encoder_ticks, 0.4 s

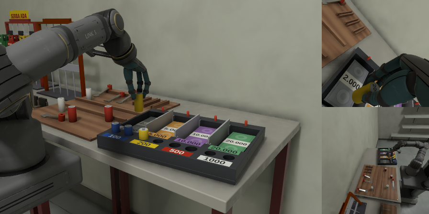R joints 124 75 122 136 -69 64 20, 348 -133 123, 1 -1 -100, 100 3 1, 17, tips 12 27 106, 19 56 107, 3 58 107. Torso joints 441. Base. Camera -234 -670 324, 76 59 -29, 61 -79 -1
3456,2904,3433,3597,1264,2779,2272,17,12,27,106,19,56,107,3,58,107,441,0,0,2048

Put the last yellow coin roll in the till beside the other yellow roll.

3598,2982,3398,3539,1257,2832,2132,3,12,39,103,18,51,105,3,51,105,442,0,0,2048
